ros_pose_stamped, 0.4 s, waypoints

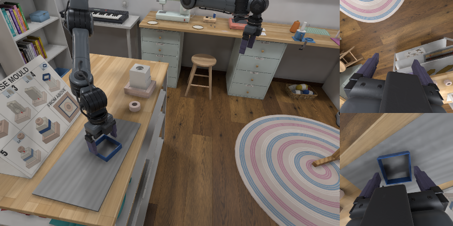R 389 -519 895, 0 0 -100, 12 -99 0, 94. L 577 289 1091, 0 0 -100, 0 -100 0, 94. Base. Camera 902 -793 1526, -45 61 -66, 78 63 5
right_pose: {position: {x: 0.3892, y: -0.5190, z: 0.8952}, orientation: {x: -0.998, y: -0.062, z: 0.001, w: 0.002}}
right_gripper: {position: 0.0940}
left_pose: {position: {x: 0.5774, y: 0.2893, z: 1.0911}, orientation: {x: -1.000, y: 0.000, z: 0.000, w: 0.000}}
left_gripper: {position: 0.0940}
base: {forward: 0.0000, left: 0.0000, turn_left: 0.000}

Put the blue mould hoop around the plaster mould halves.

right_pose: {position: {x: 0.3895, y: -0.5187, z: 0.8687}, orientation: {x: -0.998, y: -0.062, z: 0.001, w: 0.002}}
left_pose: {position: {x: 0.5773, y: 0.2894, z: 1.0910}, orientation: {x: -1.000, y: 0.000, z: 0.000, w: 0.000}}
base: {forward: -0.0001, left: 0.0002, turn_left: 0.000}
